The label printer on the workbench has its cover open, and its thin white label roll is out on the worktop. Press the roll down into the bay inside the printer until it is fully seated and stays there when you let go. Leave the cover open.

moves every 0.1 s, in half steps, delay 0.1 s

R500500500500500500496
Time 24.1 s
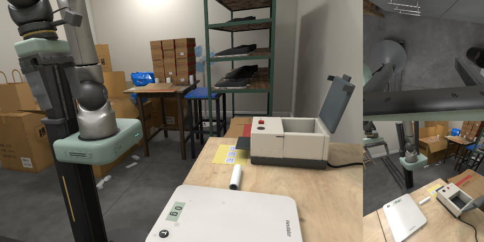C518 R435527377515599495488497401110e413446466

R511504501498494501500
R528512503494488500489
R548522505492480501500
R562528509488472502493
R570532509486466502500
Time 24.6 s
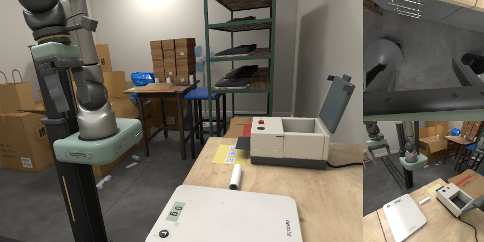C518 R443531378516598492500492400092e414446467

R573532510486466502493
R574534508487466500500
R574534508487466500493
R573532510485468501500
R573532510485468501493
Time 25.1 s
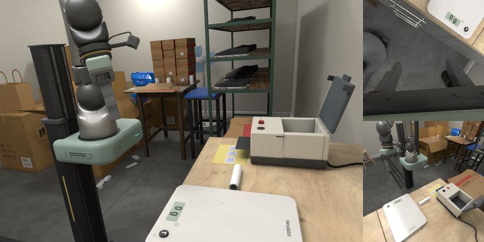C518 R463540380518597485532480407078e417447464

R573532510485466501500
R575534509488466502493
R575532509488466502500
R575532509485466501492
R573532510485468501500
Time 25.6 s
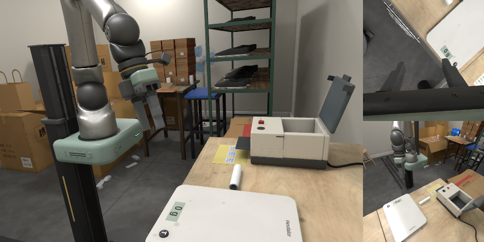C518 R483549383522595479559470425056e421448458

R573532510485468501493
R576536509487466500500
R581540510488466502494e533520453
R585546508489468504500e543526450
R588550505489470504497e556532452
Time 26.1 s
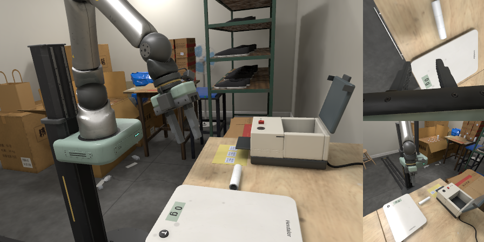C518 R504559385528593475580463452043e429452447

R585556504490476503500e566536456
R580562499493482504500
R565554498497488505500
R547540497499494504500
R524522496
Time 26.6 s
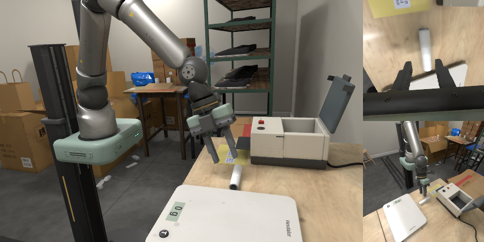C518 R525574385528593475589465470040e446462435

R508510499
hold
hold
R499502498500500500495
R504512499
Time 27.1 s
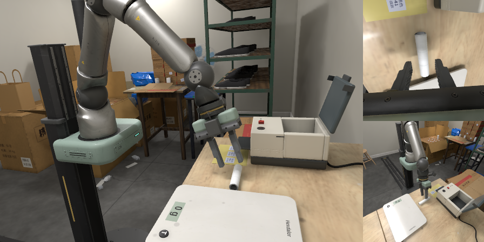C518 R527576385528593475589465470037e450465434

R508526498500500500496
R509532495
R510532492500498500494
R508524493
R505516496
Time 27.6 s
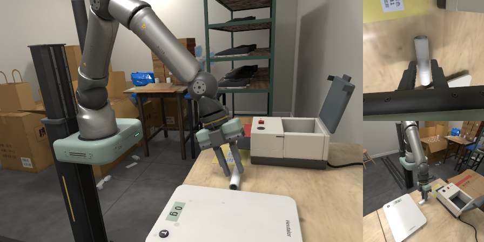C518 R529583384528593476589465471025e454468432

hold
hold
R500500500500500500495
hold
R500500500500500500495
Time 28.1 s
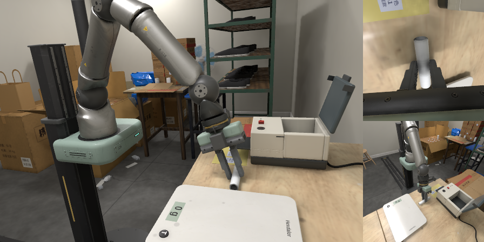C518 R530585383528593475589465471021e455470431

hold
R500500500500500500495
R500500500500500500504
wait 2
R500474500
R500444500
R501418502499502496500
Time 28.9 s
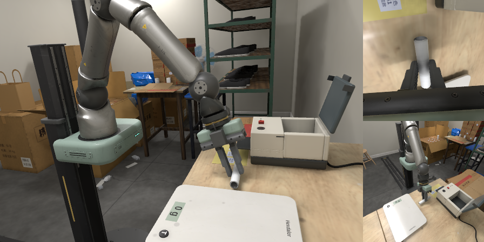C518 R530581383528593475589465471019e454469431

R508404504500504494500e457466522
R524402515502502493500
R544412526501500491500
R569440539502498493500
R587464548504498494500
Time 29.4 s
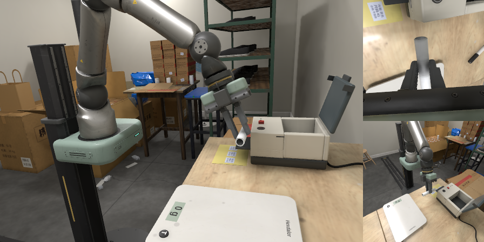C518 R537556388534591475586460469019e446461438

R594484551504496494500
R595492553503496495500
R593498552502496499500
R594500550502496506500e568544501
R590504544501500515500e581558503
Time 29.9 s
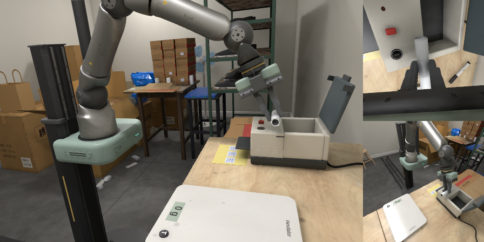C518 R562553402536591480587459471019e459467440

R581510537499502521500e593572514
R561512526496502520500e581568518
R538508515497502516500
R516500505499502509500
R504500501
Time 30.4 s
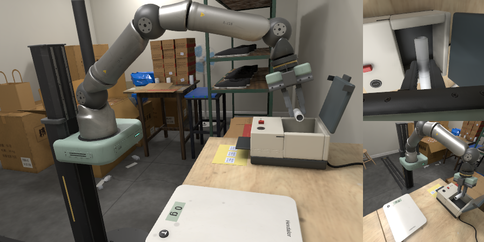C518 R579555409520596478592474470019e480484443

hold
R499500498
R502502499
R504514499506498500500
R505532496513498502500
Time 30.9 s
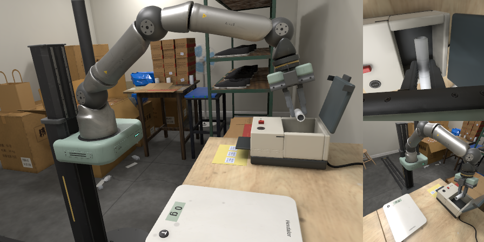C518 R580555409520596479592475470019e481485443

R503550495512498505500
R502558499511498507500
R502562499507500508500
R501562497502500508500
R500552500501500504500
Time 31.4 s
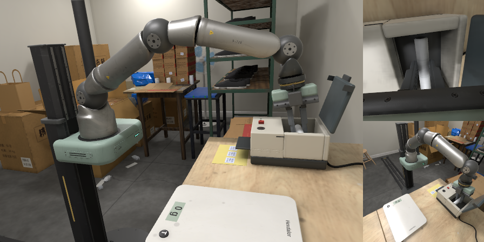C518 R580570408514598488593483469019e486494439

R501538502501500502500
R500528500
R501520502
R498514501
hold
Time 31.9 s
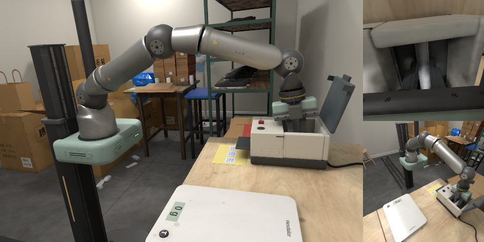C518 R580577408513598489593484468019e488499438

hold
R499506503
R499502503501500502510
hold
R500500500
hold
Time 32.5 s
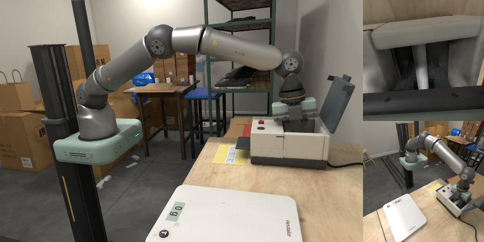C518 R580578409513599489594484468029e488499438

R500496500
R499480503
R497458503
R495438504
R493426504499500498509
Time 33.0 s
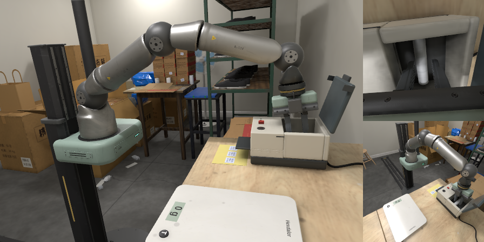C518 R580571409513599489594484468029e487497439

R483424507498500494500e467448502
R471424509497500490518e448430500
R456430512497500484500
R443436518497500478517
R438440518496500474500
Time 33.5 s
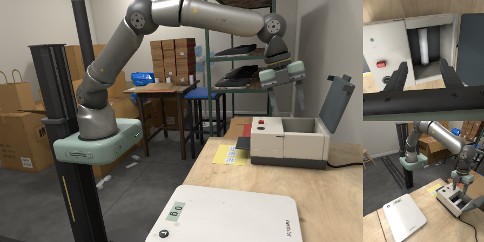C518 R572551412523596486591474469070e475480440

R442446517496500476507
R456460512497500484500
R471472507499500490500
R487488504500500494500
hold
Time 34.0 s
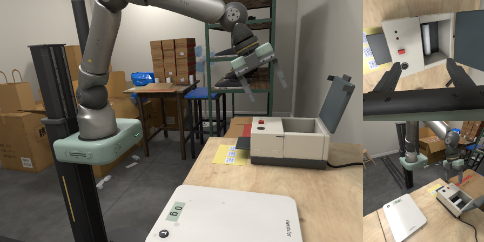C518 R560540415539591483586458470080e454461447

hold
hold
hold
hold
hold
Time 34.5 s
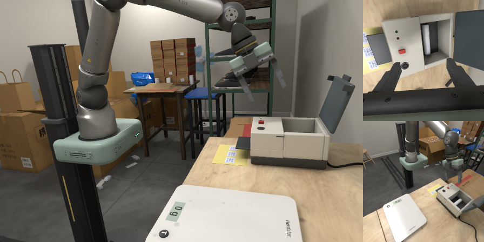C518 R560540415539590483585457470080e453460447

hold
hold
hold
hold
hold
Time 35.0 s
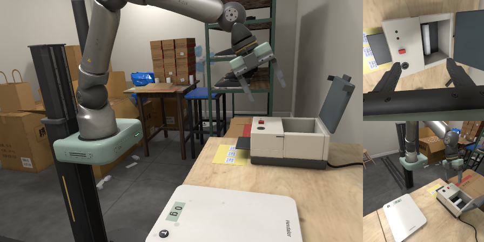C518 R560540415539590483585457470080e453460447

done
